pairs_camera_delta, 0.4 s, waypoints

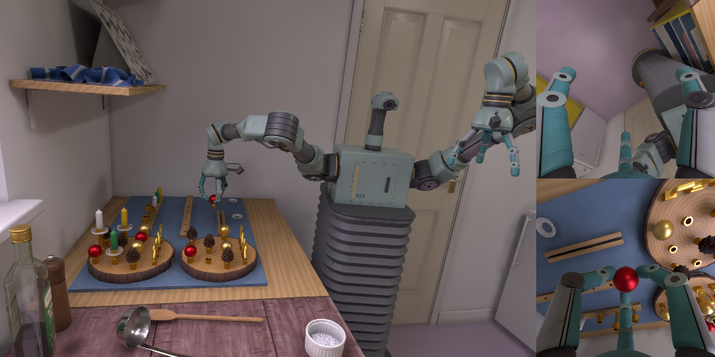R -197 73 1192, -9 96 27, -57 18 -81, 32, tips 0 -24 146, 22 12 147, -20 11 146. L 572 -40 880, -8 96 27, -100 -8 -1, 142, tips 0 82 147, 71 -41 147, -71 -41 147. Base. Camera 568, 8 -96 -27

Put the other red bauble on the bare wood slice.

R: position x=+60 y=+51 z=-121 rotation rx=+0.9 ry=-9.9 rz=-3.1 grip=-15 thumb thumb_x=+0 thumb_y=+14 thumb_z=-6 index index_x=-18 index_y=-12 index_z=-9 middle middle_x=+15 middle_y=-10 middle_z=-8 | L: position x=+0 y=+0 z=+0 rotation rx=+0.0 ry=+0.0 rz=+0.1 | base forward=+0 left=+0 turn_left=+0.0
